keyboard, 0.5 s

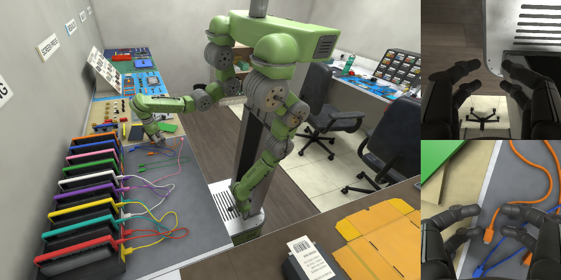R -261 669 800, 16 98 13, 65 0 -76, 24, tips 19 -20 130, 18 20 130, -18 21 130, -18 -20 130. L 246 1033 600, 25 96 9, -35 0 94, 30, tips 18 23 147, 18 -23 147, -18 -23 147, -18 23 147. Base. Camera 1495, 3 63 78, 100 -4 0

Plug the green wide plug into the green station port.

R> r1 x1 thumb 0 1 0 middle 0 -1 0 ring 0 1 0
